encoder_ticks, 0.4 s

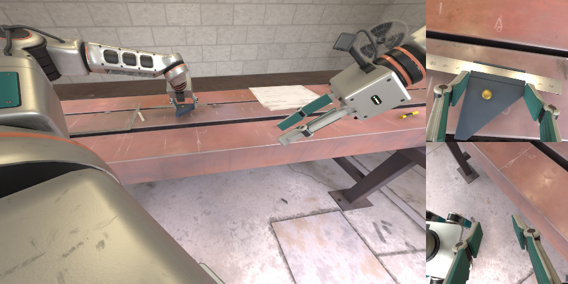R joints 103 15 -61 90 -105 105 -62, 524 68 1045, -18 58 -80, 95 30 0, 52. L joints -30 114 39 107 -135 82 59, 646 561 910, 44 37 -82, 65 -76 1, 89. Torso joints 177. Camera 188 50 1264, 60 44 -67, 59 -81 0
3217,2222,1356,3073,850,3240,1343,52,1703,3344,2494,3269,509,2985,2720,89,177

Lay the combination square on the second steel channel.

3216,2222,1355,3073,851,3240,1343,52,1646,3355,2483,3219,492,2945,2775,77,177
